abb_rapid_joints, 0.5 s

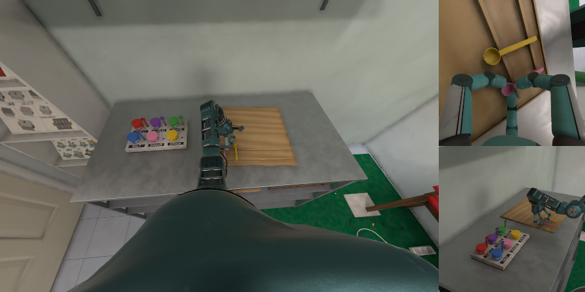R joints 8 38 69 -35 -104 -146, 497 -134 20, -47 0 -88, -43 87 24, 22, tips 0 -19 136, 14 8 134, -19 11 137. Torso joints 625. Base. Camera 98 -15 689, 53 -11 -84, -21 -98 0
MoveAbsJ [8.4,38.4,68.6,-35.3,-104.0,-146.4], vmax, fine, tool0;
g_MoveTo 21.8;
Set_thumb [0.0,-19.3,136.2];
Set_index [14.5,8.4,133.7];
Set_middle [-18.7,10.8,136.6];
Set_torso [624.9];
Set_base [0.0,0.0,0.0];

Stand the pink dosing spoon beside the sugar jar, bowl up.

MoveAbsJ [3.7,41.6,73.0,-39.9,-107.1,-141.8], vmax, fine, tool0;
g_MoveTo 6.9;
Set_thumb [0.0,-15.9,134.3];
Set_index [14.3,8.4,133.8];
Set_middle [-14.3,8.5,134.6];
